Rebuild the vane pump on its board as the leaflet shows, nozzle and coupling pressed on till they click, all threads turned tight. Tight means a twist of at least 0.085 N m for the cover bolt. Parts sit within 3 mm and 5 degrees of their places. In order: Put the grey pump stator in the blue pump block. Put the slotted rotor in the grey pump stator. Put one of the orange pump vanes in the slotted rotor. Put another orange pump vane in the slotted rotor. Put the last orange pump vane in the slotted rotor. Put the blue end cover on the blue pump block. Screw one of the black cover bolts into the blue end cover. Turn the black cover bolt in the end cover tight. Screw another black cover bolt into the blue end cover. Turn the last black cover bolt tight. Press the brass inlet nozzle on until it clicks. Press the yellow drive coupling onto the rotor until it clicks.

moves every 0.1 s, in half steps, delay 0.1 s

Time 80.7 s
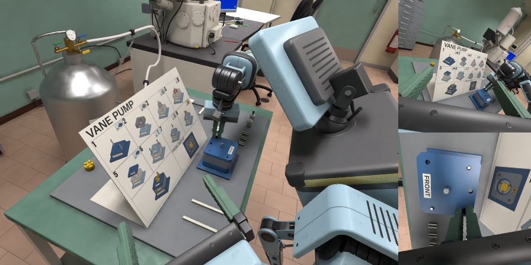C539 R527626403499600500401499516007e570577467 L496566293460515590585468543110e544628230

R500504500500608500500
R500504500502612499500
R500504500502612499500e509472492
R500504500500612500500
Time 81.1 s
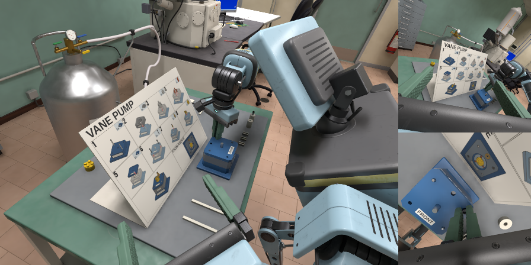C539 R527626403500600500445500583007e572573466 L496566293460515590585468543110e544628230

R500504500500612500500
R500504500500612500500e511472491
R500504500499612498500
R500504500499614498500e512468487
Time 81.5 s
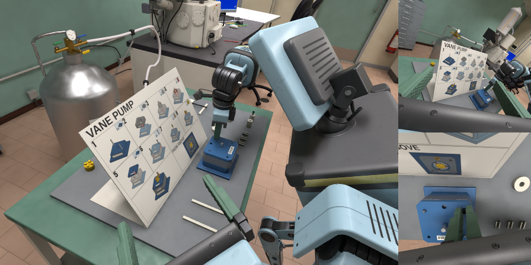C539 R527626403499600500526500596007e574567464 L496566293460515590585468543110e544628230

R500504500502612499500
R500504500502612499500
R500506500500612500500
R500506500500612500500e514466480
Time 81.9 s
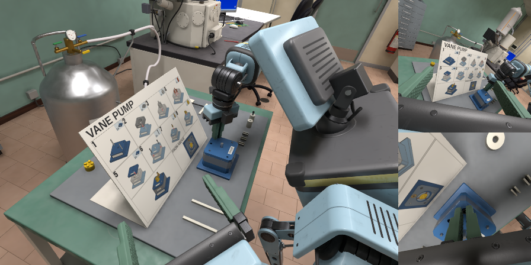C539 R527626403500600500590500543007e577560461 L496566293460515590585468543110e544628230

R500506500499610498500
R500506500500574497500
R501506502502528499500
hold
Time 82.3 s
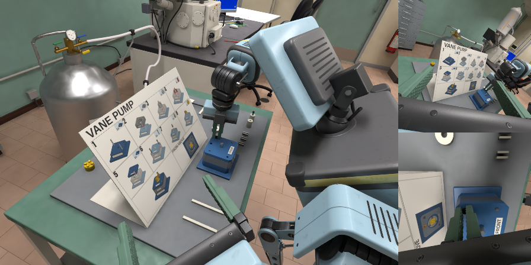C539 R527626403500600500598500480007e579554457 L496566293460515590585468543110e544628230

R501506502500500500500
hold
R500500500500500500500
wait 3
R500500500500490500510
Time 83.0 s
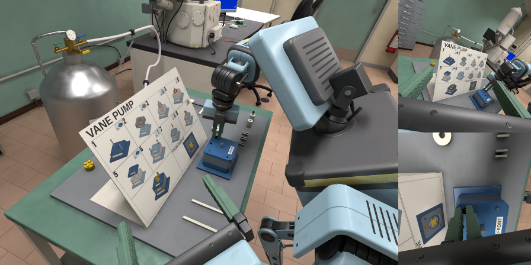C539 R527626403499600500598500479007e580554457 L495566293460515590585468543110e544628230

R500502500502450499508e483542529
R501504502502410499500
R498504501500392500500
R500500500500386500500
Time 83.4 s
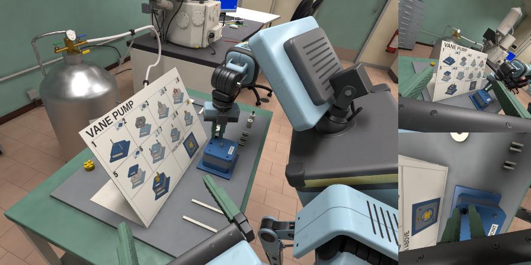C539 R527626404500600500599500514015e577560461 L495566293460516590585468543110e544628230

R500500500500386500500
R500500500498388501500
R500500500498388501500
R500500500500386500500e488526505
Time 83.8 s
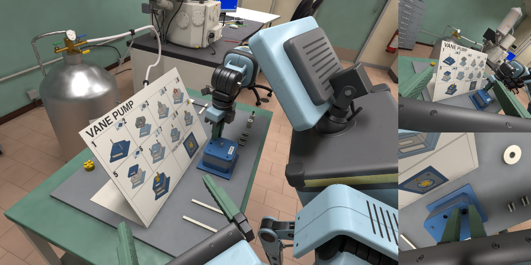C539 R527626404500600500554500584015e574568465 L495566293460516590585468543110e544628230

R500500500500388500500
R499500498500388500500
R500500500500386500500e491524505
R500500500501386502500
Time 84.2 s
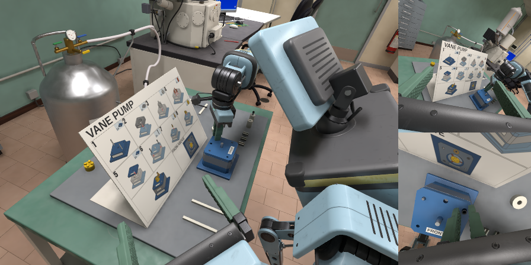C539 R527626403500600500472500596015e571575466 L495566293460515590585468543110e544628230

R500500500501388502500
R500500500500388500500e494518502
R500500500500386500500
R500500500500386500500
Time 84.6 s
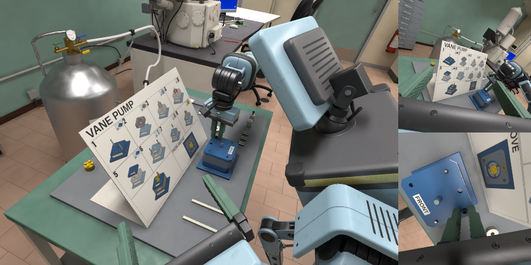C539 R527626404500600500409500542015e570579467 L495566293460516590585468543110e544628230

R500500500500388500500
R500500500500388500500e494520502
R500500500500386500500
R500500500500386500500
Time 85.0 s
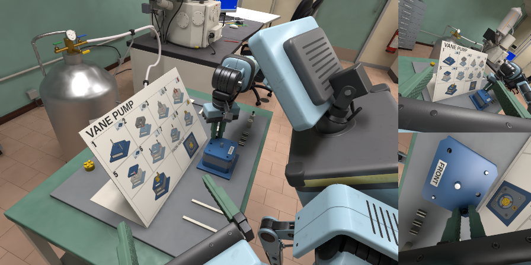C539 R527626404500600500409500459015e568584467 L495566293460515590585468543110e544628230

R500500500500388500500e494518500
R500500500500388500500
R500500500501388502500
R500500500501394502500e495514497
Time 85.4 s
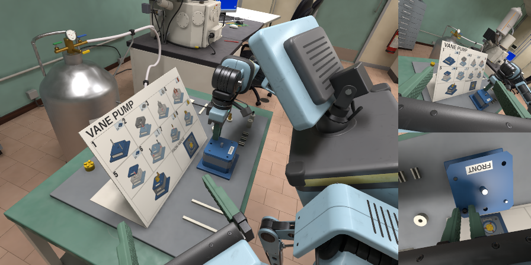C539 R527626404500600500472500404015e567589467 L495566293460516590585468543110e544628230

R500500500500434500500
R500498500500478500500
hold
hold
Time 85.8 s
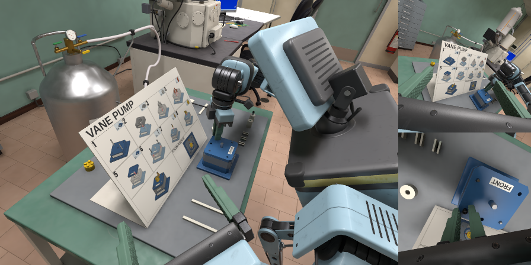C539 R527626404500600500522500402015e566591467 L495566293460516590585468543110e544628230

R499502498500548500485e510462499
R499502498500596500500
R500498500499612498500
R503500500499612498500e508478501
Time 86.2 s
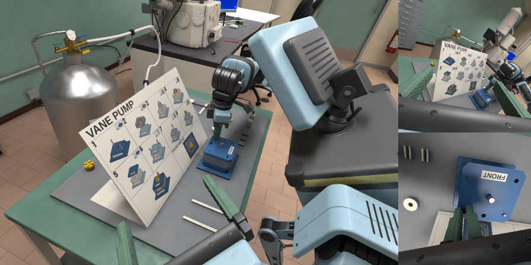C539 R526626403499600500487500401009e567585467 L495566293460515590585468543110e544628230

R502500499500612500500
R502500499500612500500
R502500499499614498500e510474499
R502500499499612498500
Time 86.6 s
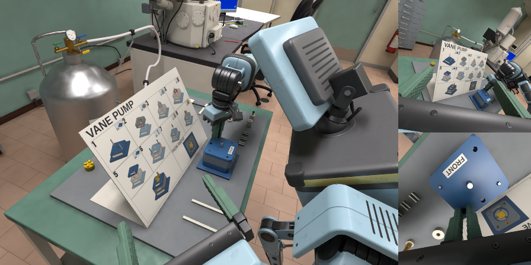C539 R527626404500600500417500445008e569581467 L495566293460516590585468543110e544628230

R502500499500608500500e504488499
R500500497500606500500
R499500498500606500500
R499500498500610500500
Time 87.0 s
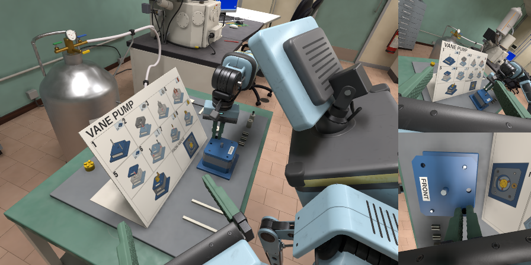C539 R527626404500600500403500524008e570577467 L495566293460516590585468543110e544628230

R499500498500614500500
R499500498500614500500e510472494
R499500498500612500500
R499502498500612500500
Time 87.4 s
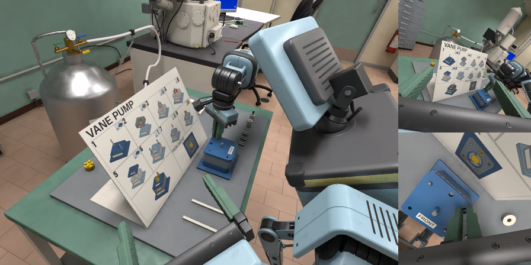C539 R527626404500600500454500589008e572572465 L496566293460516590585468543110e544628230

R497502500500612500500e511470491
R497502500500614500500
R498502501500614500500
R498502501500610500500
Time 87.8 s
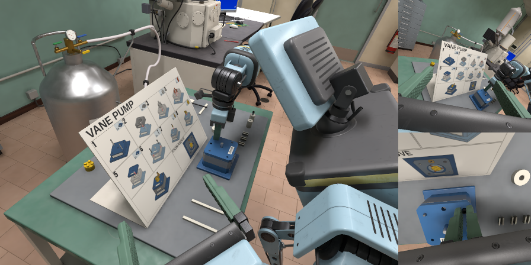C539 R527626403500600500537500593008e574566463 L496566293460515590585468543110e544628230

R500500500500466500500e497508503
hold
hold
hold
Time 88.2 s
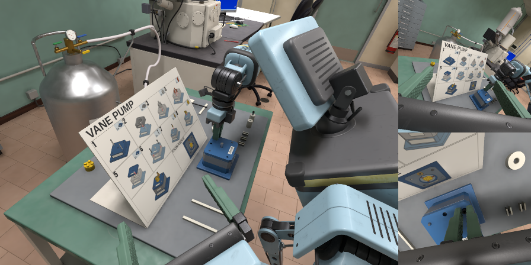C539 R527626403500600500546500589008e575565463 L495567293460516590585468543110e544628230

hold
R500500500500512500500e495510504
R500500500500522500500e492518507
R500500500500516500500
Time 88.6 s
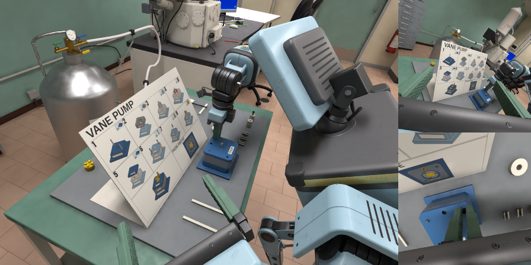C539 R527626403500600500545500589008e574566464 L495566293460515590585468543110e544628230

hold
hold
R500500500500502500514
hold
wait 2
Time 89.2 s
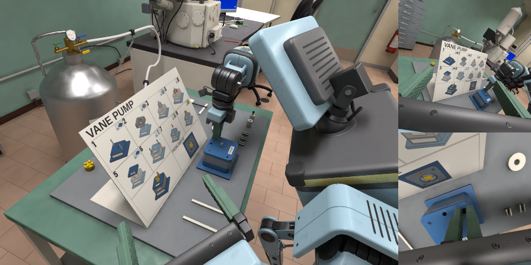C539 R527626403500600500551500586008e574568464 L495566293460516590585468543110e544628230

hold
hold
R500498500
R500482500
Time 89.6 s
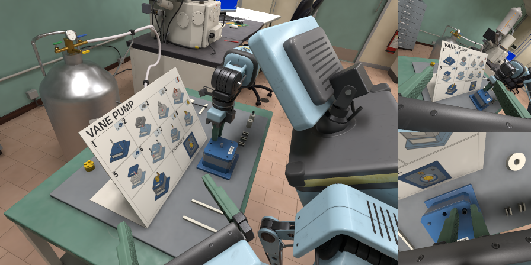C539 R527626403500600500552500586022e574568464 L495566293460515590585468543110e544628230

R503466503500496500500e502504506
R518472524500478500500e511520528
R537486548500456500500
R551496564500440500500
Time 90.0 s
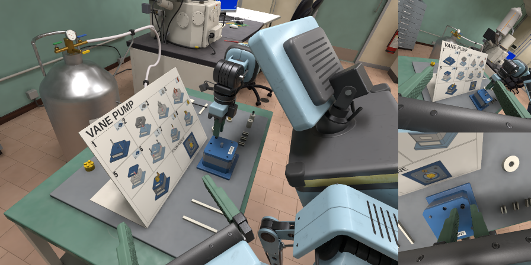C539 R528621405500600500545500589022e575569467 L495567293460515590585468543110e544628230

R558500572500432500500
R559504573500428500500
R560506575500426500500
R560508575502426499500e574532557
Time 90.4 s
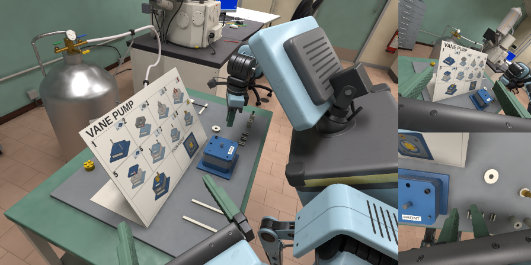C539 R540621420500600500497500600022e587575481 L495566293460515590585468543110e544628230

R560510575502428499500e579530550
R559510573500428500500
R559512573500426500500
R560514575502426499500
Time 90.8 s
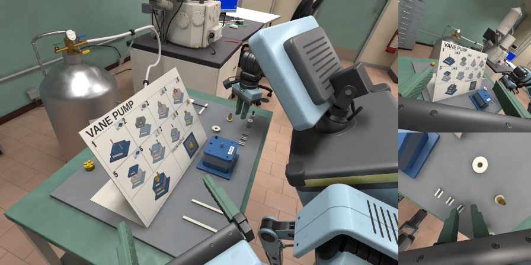C539 R554623437500600500445500584022e605583493 L495566293460515590585468543110e544628230

R559516573502428499500
R555516569500430500500
R551516564500436500500
R541516549502450499500
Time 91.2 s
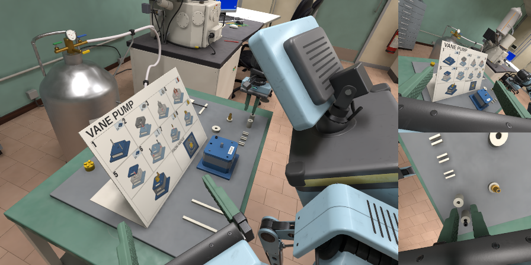C539 R567626453500600499410500543022e625593499 L495566293460515590585468543110e544628230

R526512533502466499500
R510506515500482500500
R502502506500494500500
hold
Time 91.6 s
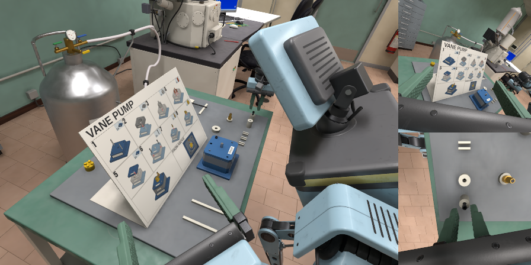C539 R573629461500600500401500517022e636597500 L495566293460515590585468543110e544628230

hold
R499514498
R500526500
R500524500e506500498
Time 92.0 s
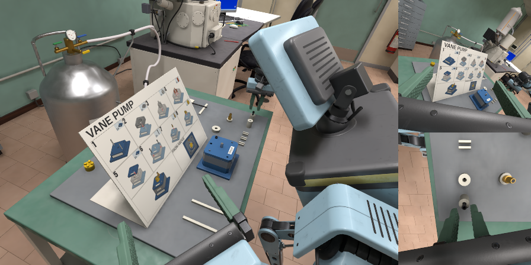C539 R573630461500600500401500516022e636598500 L495566293460515590585468543110e544628230

R500514500
R500506500
R500502500500500500478
hold
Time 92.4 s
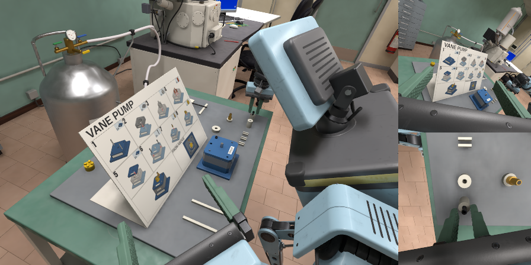C539 R573634461500600500401500516022e637598500 L495566293460516590585468543110e544628230

hold
hold
R500496500
R502480499
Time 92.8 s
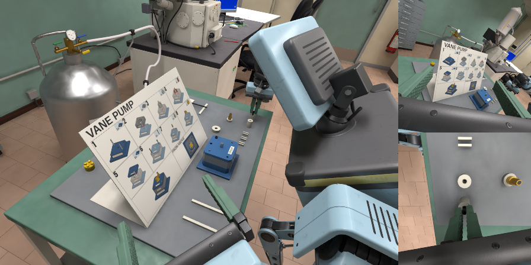C539 R573634461500600500401500516008e637598500 L495566293460515590585468543110e544628230

R502460499
R500452500
R497452497500496500500
R489452478502478499500
